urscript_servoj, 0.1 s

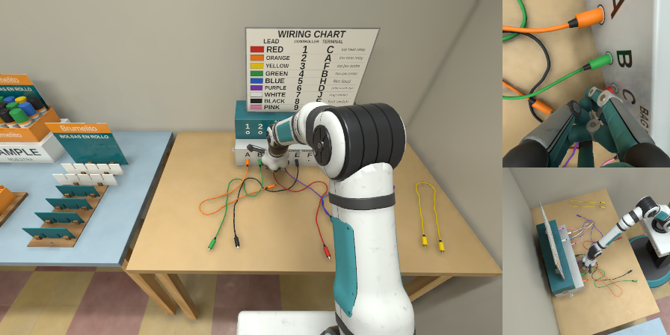R joints -10 33 97 -6 31 87, 694 98 877, 33 0 -94, 29 -95 10, 16, tips 0 25 106, 11 -6 150, 6 11 149, 5 -9 126, 23 9 80. Torso joints 608. Base. Head 0 45. Camera 24 187 1557, 71 0 -71, 0 -100 0
servoj([-0.1744, 0.5791, 1.6997, -0.1112, 0.5353, 1.5193])
rq_move(230)
set_thumb([0.000, 0.025, 0.106])
set_index([0.011, -0.006, 0.150])
set_middle([0.006, 0.011, 0.149])
set_ring([0.005, -0.009, 0.126])
set_little([0.023, 0.009, 0.080])
set_torso([0.608])
set_base([0.000, 0.000, 0.0000])
set_head([0.0011, 0.7847])

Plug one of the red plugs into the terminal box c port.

servoj([-0.1721, 0.5901, 1.6718, -0.1073, 0.5511, 1.5130])
rq_move(221)
set_thumb([0.000, 0.028, 0.100])
set_index([0.009, 0.001, 0.148])
set_middle([0.007, 0.005, 0.148])
set_ring([0.011, -0.016, 0.114])
set_little([0.020, 0.007, 0.092])
set_base([0.000, 0.000, -0.0001])
